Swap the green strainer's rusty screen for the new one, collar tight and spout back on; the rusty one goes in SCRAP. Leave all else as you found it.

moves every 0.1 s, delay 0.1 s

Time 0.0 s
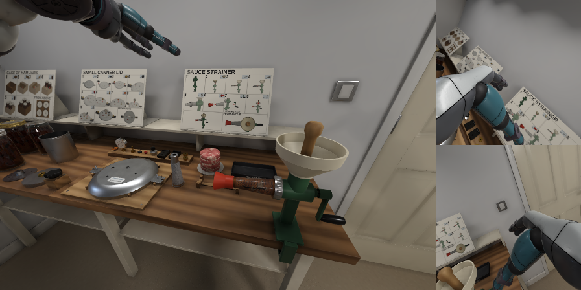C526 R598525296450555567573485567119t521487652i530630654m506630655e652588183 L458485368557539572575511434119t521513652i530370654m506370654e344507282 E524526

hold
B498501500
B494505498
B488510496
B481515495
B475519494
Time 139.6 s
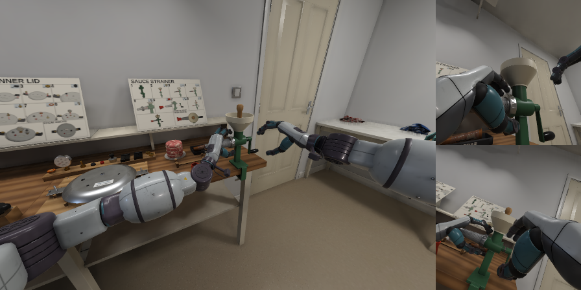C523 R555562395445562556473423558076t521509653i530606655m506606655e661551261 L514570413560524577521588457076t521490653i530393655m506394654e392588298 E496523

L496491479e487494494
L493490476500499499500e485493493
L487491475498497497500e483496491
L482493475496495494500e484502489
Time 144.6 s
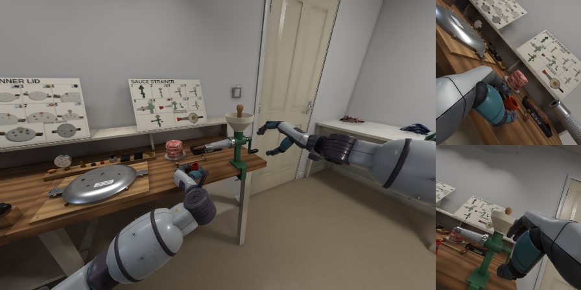C523 R555562395445562556473423558076t521509653i530606655m506606655e661551261 L471596394525517595597501475031t522469654i530418655m506415655e396624276 E496523

L500497500m500505499
L500497500
L500496500
L500494500
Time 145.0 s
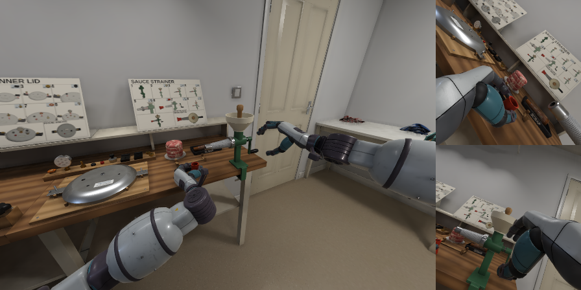C523 R555562395445562556473423558076t521509653i530606655m506606655e661551261 L471595394525517595597501475031t522469654i530419655m506416655e396624277 E496523

L500492500
L500492500
L500494500
hold
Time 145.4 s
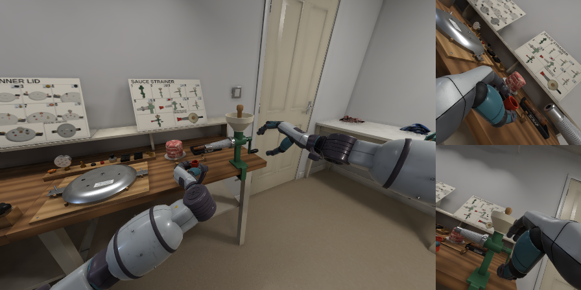C523 R555562395445562556473423558076t521509653i530606655m506606655e661551261 L471592394525517595597501475031t522469654i530419655m506416655e396623277 E496523

hold
hold
L500498500499500502500e497495503
L501496500497500506500e496491506
L501493501495500511500e497486511
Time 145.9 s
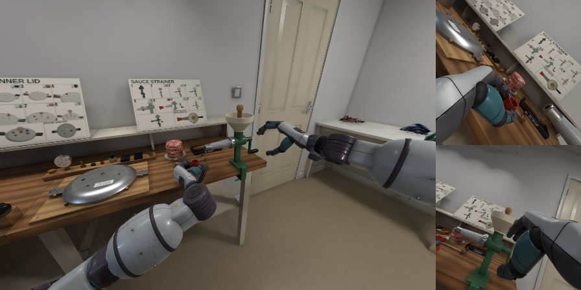C523 R555562395445562556473423558076t521509653i530606655m506606655e661551261 L471591394524518595597502475031t522469654i530419655m506416655e396622278 E496523

L502491502493500516500e497482514
L502487503490500521500e497476518
L504485503488500524500e498472521
L504484502488500525500e499470522
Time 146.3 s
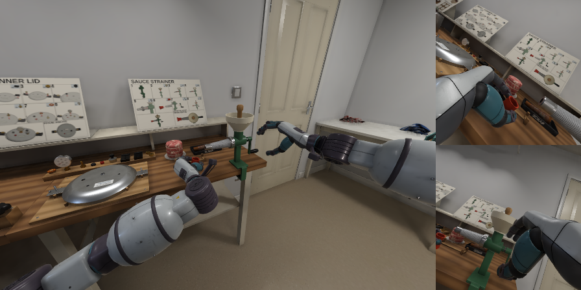C523 R555562395445562556473423558076t521509653i530606655m506606655e661551261 L472587394517534592594523474031t522469654i530419654m506416655e395615283 E496523

L504484502487500525500e501469522
L504485503487500526500e502468521
L505484503487500526500e503467520
L505486503488500526500e504467519
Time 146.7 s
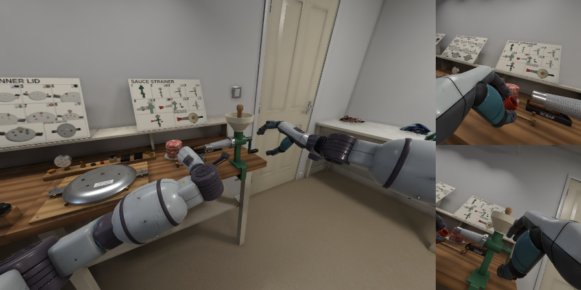C523 R555562395445562556473423558076t521509653i530606655m506606655e661551261 L473581395498556583577554466031t522469654i530419654m506416655e396599295 E496523

L505485503488500525500e505467519
L504487504487500525500e505467518
L505486504487500526500e506466517
L505487503487500526500e507467515
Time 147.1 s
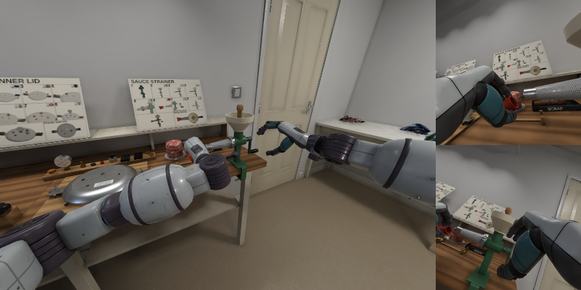C523 R555562395445562556473423558076t521509653i530606655m506606655e661551261 L473576396478564574557570457031t522469654i530419654m506416655e397589300 E496523

L506487503488500524500e508469514
L506489504490500520500e509473512
L507491504492500517500
L507495503494500512500
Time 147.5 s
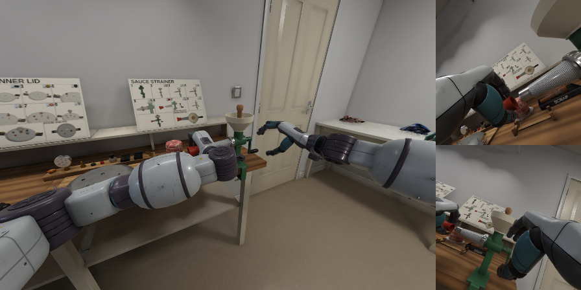C523 R555562395445562556473423558076t521509653i530606655m506606655e661551261 L475571397457564564533577446031t522469654i530419654m506416655e401576306 E496523

L507497503496500507500
L506498503
L504499502
hold
